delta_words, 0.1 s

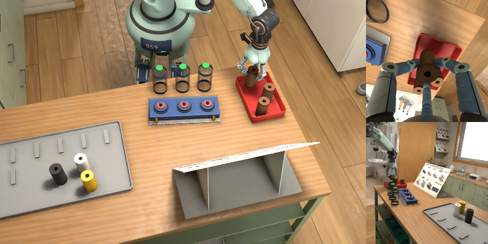R 283 1157 1024, -1 100 0, 100 1 3, 34, tips 0 -24 145, 22 13 146, -22 12 146. Base. Camera 1276, 1 83 56, 100 -1 0

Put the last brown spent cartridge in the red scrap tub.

R right 8 down 36 away 2 ccw 2 close 14t500521489i471485483m528483482
